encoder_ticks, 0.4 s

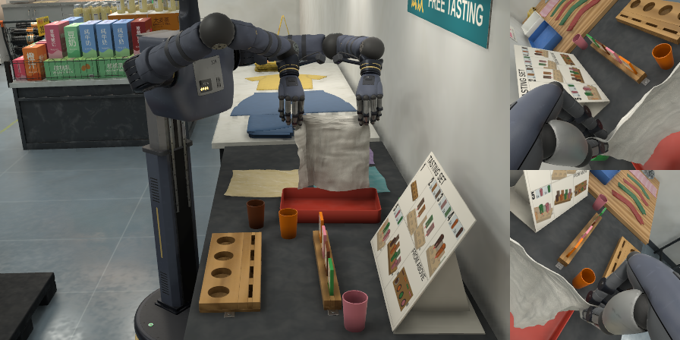R joints 115 1 -107 101 89 -99 141, 462 18 286, 1 1 -100, 69 -73 0, 0, tips 14 40 125, 22 49 125, 4 49 127, -12 47 121, -28 49 109. L joints 91 38 -84 79 105 -63 -27, 622 129 285, 0 0 -100, -43 90 0, 0, tips 14 -37 125, 20 -49 125, 4 -46 125, -13 -47 121, -27 -49 109. Torso joints 741. Base. Camera 1505 -1403 785, -61 71 -35, 77 64 -4
3362,2062,830,3200,3062,923,3654,0,14,40,125,22,49,125,4,49,127,-12,47,121,-28,49,109,3078,2482,1096,2942,3240,1331,1742,0,14,-37,125,20,-49,125,4,-46,125,-13,-47,121,-27,-49,109,741,0,0,2048

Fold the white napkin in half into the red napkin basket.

3339,2030,830,3194,3055,922,3684,0,17,61,117,20,39,121,5,42,123,-12,47,121,-28,49,109,3056,2517,1097,2977,3233,1345,1735,0,17,-59,117,20,-39,121,5,-42,122,-13,-46,121,-27,-49,109,738,0,0,2048
